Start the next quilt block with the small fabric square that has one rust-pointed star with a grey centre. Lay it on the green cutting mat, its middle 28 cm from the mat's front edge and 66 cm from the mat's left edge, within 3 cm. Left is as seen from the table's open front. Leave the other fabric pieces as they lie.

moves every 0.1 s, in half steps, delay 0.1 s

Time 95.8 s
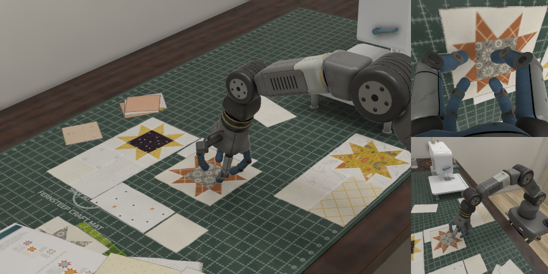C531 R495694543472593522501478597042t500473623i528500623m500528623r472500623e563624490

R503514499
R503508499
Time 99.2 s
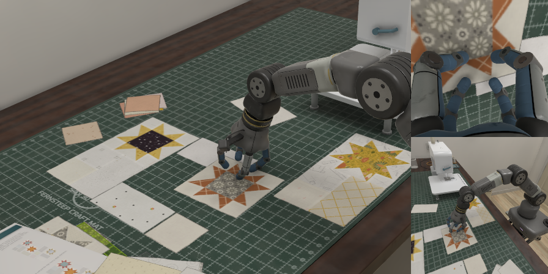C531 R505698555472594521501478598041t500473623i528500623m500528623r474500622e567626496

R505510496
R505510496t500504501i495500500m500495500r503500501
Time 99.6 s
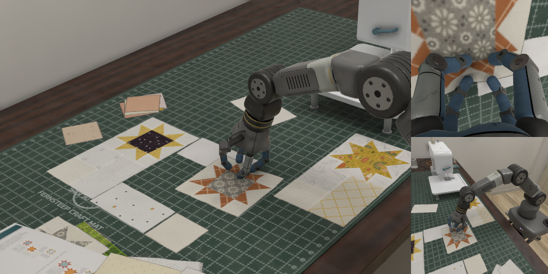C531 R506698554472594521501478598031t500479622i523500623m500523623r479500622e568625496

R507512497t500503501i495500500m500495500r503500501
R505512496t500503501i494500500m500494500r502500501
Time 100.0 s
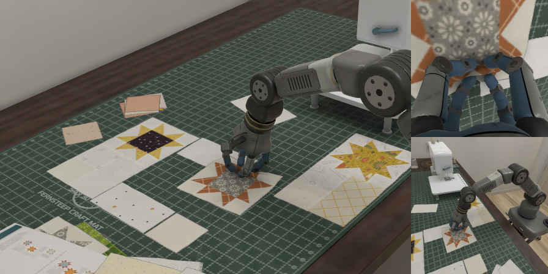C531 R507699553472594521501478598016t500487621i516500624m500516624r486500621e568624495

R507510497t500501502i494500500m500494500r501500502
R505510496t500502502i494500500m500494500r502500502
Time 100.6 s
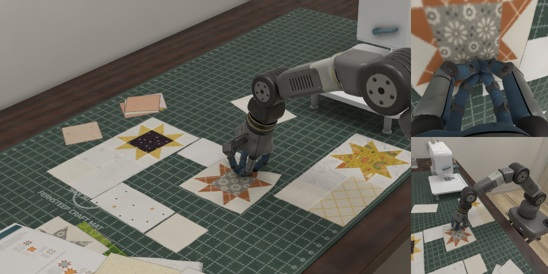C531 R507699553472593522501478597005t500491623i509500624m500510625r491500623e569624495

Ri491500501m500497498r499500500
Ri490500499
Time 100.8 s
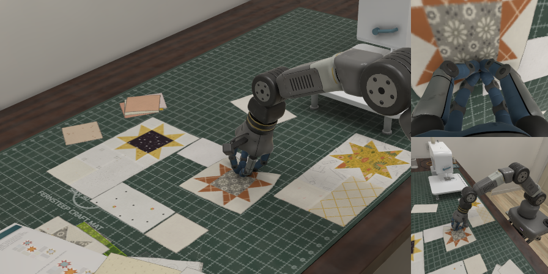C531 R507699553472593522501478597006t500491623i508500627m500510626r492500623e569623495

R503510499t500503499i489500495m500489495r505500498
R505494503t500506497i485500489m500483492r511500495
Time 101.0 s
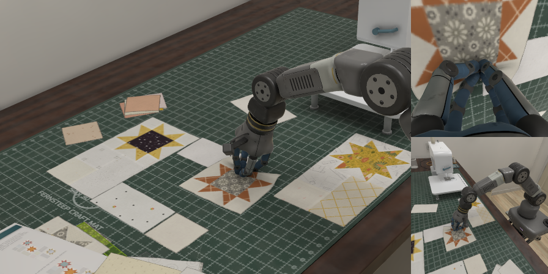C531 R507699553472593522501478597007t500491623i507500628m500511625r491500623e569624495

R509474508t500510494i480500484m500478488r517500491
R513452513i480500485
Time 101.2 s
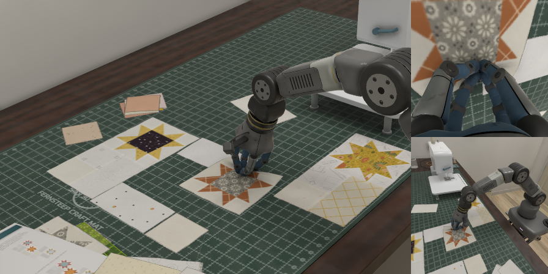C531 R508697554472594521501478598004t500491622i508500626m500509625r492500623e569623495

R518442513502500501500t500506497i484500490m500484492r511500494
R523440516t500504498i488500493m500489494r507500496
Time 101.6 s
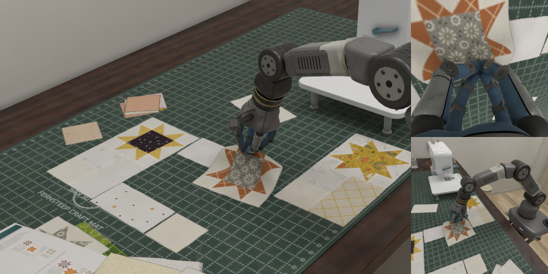C531 R512685557472593522501478597003t500491623i508500626m500508625r492500623e573620495

R525462524502504501500
R515478514
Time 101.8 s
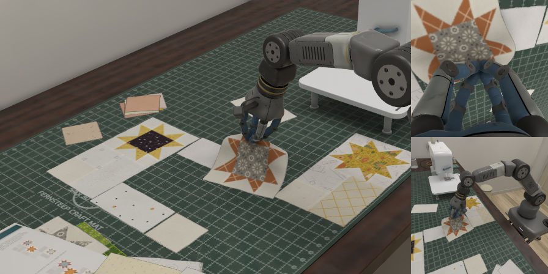C531 R514680560472593523503477597003t500491623i508500625m500508625r492500623e574620495

R507492504
hold
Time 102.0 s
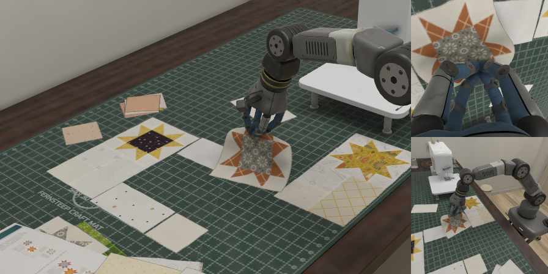C531 R515680561472593523503477597003t500491623i508500625m500508624r492500623e574620495

hold
R514492511
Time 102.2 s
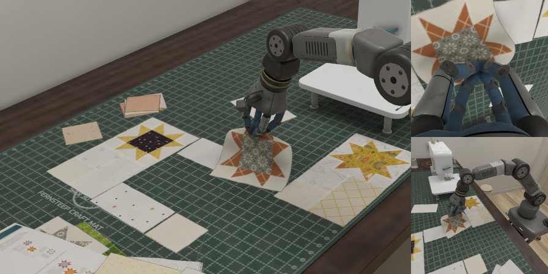C531 R515680561472593523503477597003t500491623i508500625m500508624r492500623e574620496

R530484525501502503500
R544486540501506505500
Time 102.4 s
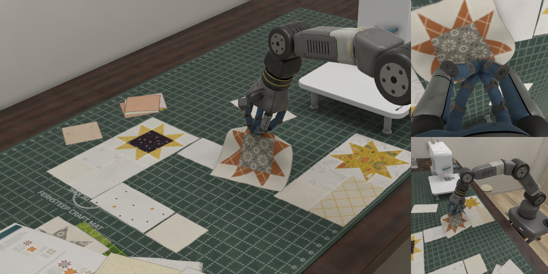C531 R518678564471593523504477597003t500491623i508500625m500508624r492500623e576620497

R553494552502508504500
R558500558505510503500
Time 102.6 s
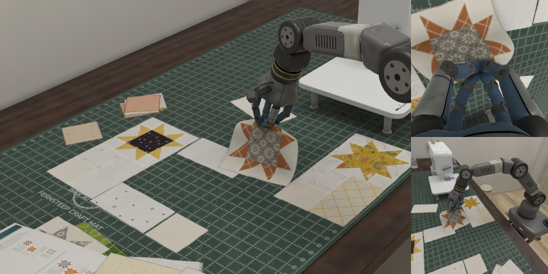C531 R523678570471592525507476597003t500491623i508500625m500508624r492500623e578621499

R560500559505510503500
R561510558504508505500
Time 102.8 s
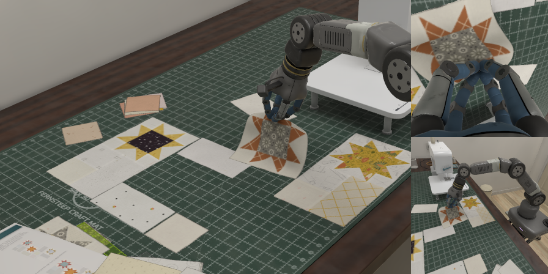C531 R529678576470591528511474596003t500491623i508500625m500508624r492500623e580622502

R559522554504508505500
R556538547503506502500
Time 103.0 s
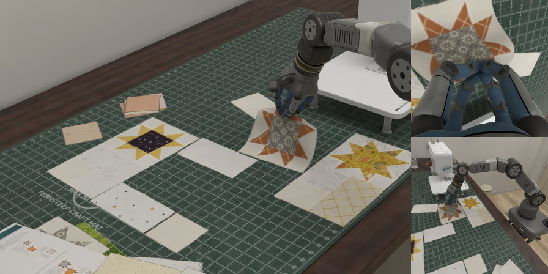C531 R536680583469590530514473595003t500491623i508500625m500508624r492500623e583624505

R551552540502504501500
R538558530
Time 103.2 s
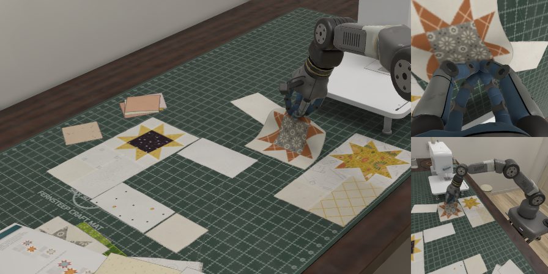C531 R541686588470590531516473595003t500491623i508500625m500508624r492500623e585627508

R530558520
R520550510
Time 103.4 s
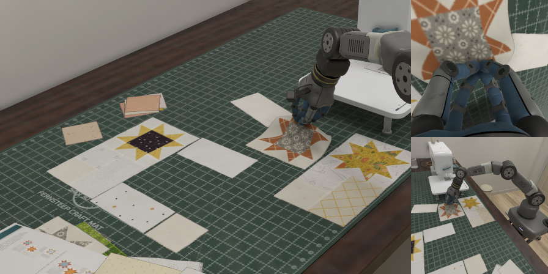C531 R543691590470590531516473595003t500491623i508500625m500508624r492500623e585628509

R511536504
R506518501
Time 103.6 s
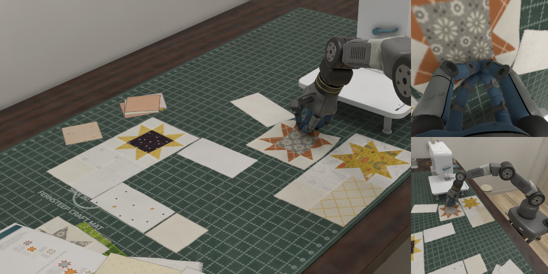C531 R545697591470590531516473595003t500491623i508500625m500508624r492500623e586630511

hold
hold
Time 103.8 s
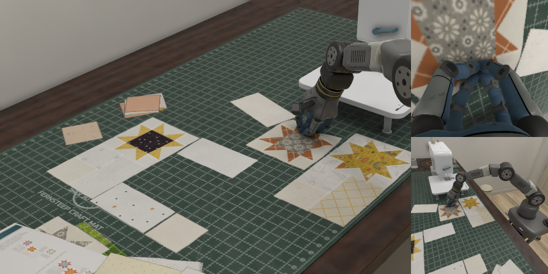C531 R545698591470590531516473595003t500491622i508500625m500508624r492500623e586631512

hold
R499494502t500502499i491500495m500492496r506500498
R495492504t500492501i504500498m500504499r494500500
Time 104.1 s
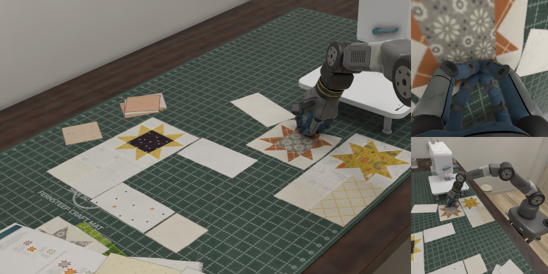C531 R546698591470590531516473595003t500491623i508500625m500508624r492500623e586631511

R494492506t500480501i520500499m500520500r480500501
R497492505t500476500i526500498m500526499r475500500
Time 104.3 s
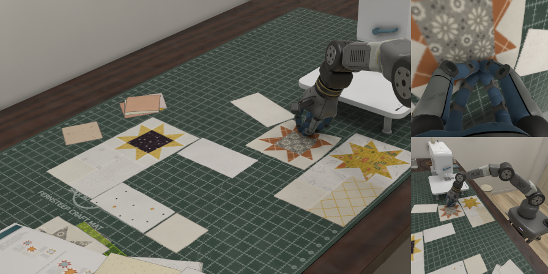C531 R545697592470590531516473595009t500487623i509500624m500509624r490500623e585632512

R497492505i523500499m500523499r479500500
R497488505500502500500
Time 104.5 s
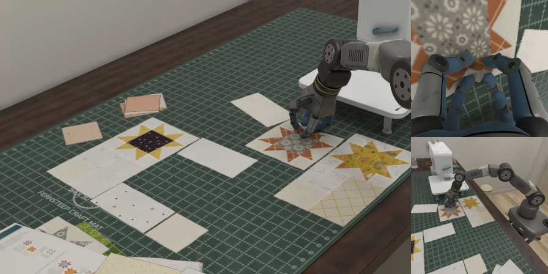C531 R544697593470590531516473595033t500474624i521500624m500521624r478500624e585632512

R498472499t500497500i506500500r494500500
R502454489m500502500
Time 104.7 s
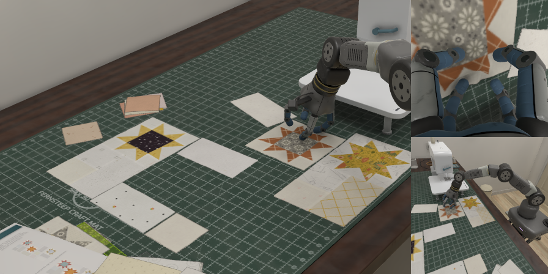C531 R544696593470590531517473595054t500466623i533500623m500533623r467500623e585632512

R507432481
R513418475
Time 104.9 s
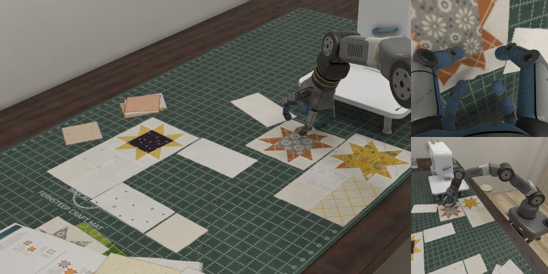C531 R544692592470590531517473595055t500466623i534500623m500534623r466500623e585631511

R519414469
R522420467
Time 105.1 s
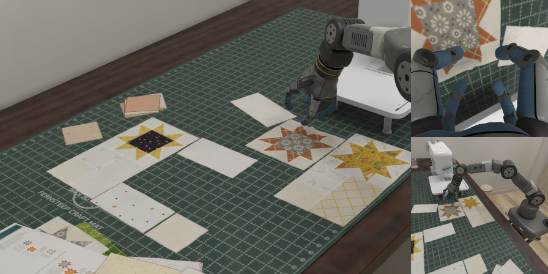C531 R545681589470590531517473595056t500465623i534500623m500534623r466500623e587624506

R520438470
R516458477
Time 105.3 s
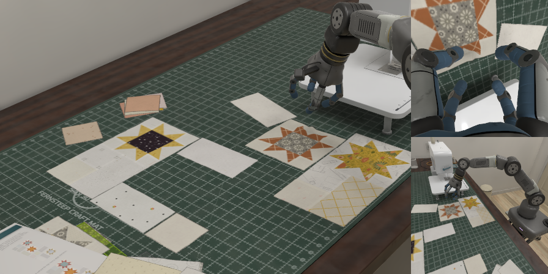C531 R547674586470590531517472595056t500465623i534500623m500534623r466500623e588621504

R510478487
hold
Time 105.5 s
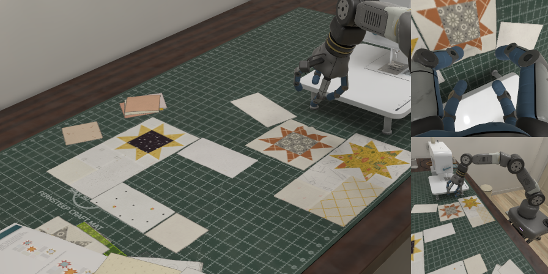C531 R549669583470590531517472595055t500465623i534500623m500534623r466500623e590618501

hold
hold
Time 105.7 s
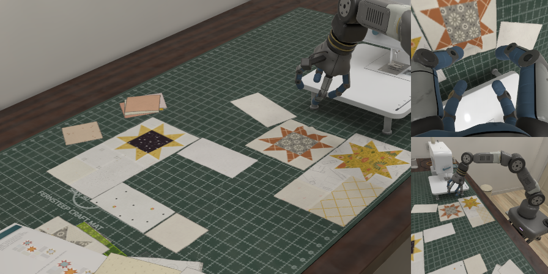C531 R549669583470590531517473595055t500465623i534500623m500534623r466500623e590618501

hold
hold
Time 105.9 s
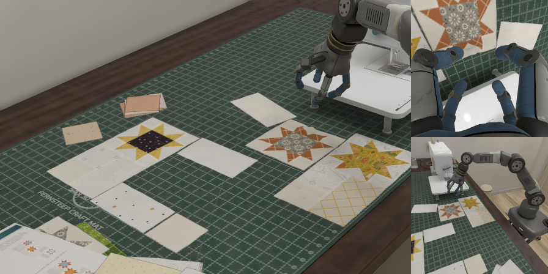C531 R549669583470590531517473595055t500465623i534500623m500534623r466500623e590618501

hold
hold
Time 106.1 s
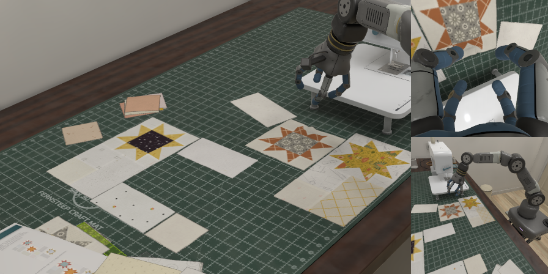C531 R549669583470590531517473595055t500465623i534500623m500534623r466500623e590618501

hold
hold
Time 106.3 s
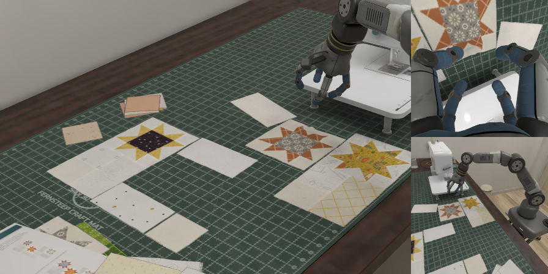C531 R549669583470590531517473595055t500465623i534500623m500534623r466500623e590618501

done
